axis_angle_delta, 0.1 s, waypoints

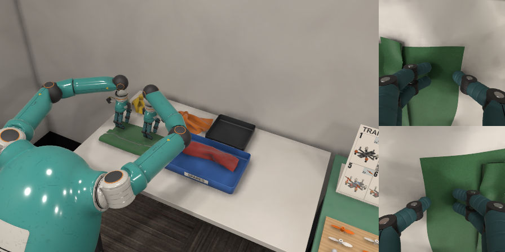R 602 -81 20, -1 -1 -100, -100 6 1, 31, tips 0 -25 145, 12 24 147, -12 24 147. L 603 77 22, 0 -1 -100, 100 0 0, 31, tips 0 25 145, 12 -23 146, -12 -24 146. Base. Camera -546 -745 1163, 71 29 -64, 42 -91 5

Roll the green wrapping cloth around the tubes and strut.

right position: 0.0 0.0 -0.1; rotation: -0.02 0.99 0.12 0.1; gripper: 3.1; thumb: 0.0 0.0 0.0; index: 0.0 0.0 0.0; middle: 0.0 0.0 0.0
left position: 0.0 0.0 -0.1; rotation: 0.33 0.94 0.08 0.4; gripper: 3.1; thumb: 0.0 0.0 0.0; index: 0.0 0.0 0.0; middle: 0.0 0.0 0.0
base: 0.0 0.0 0.0
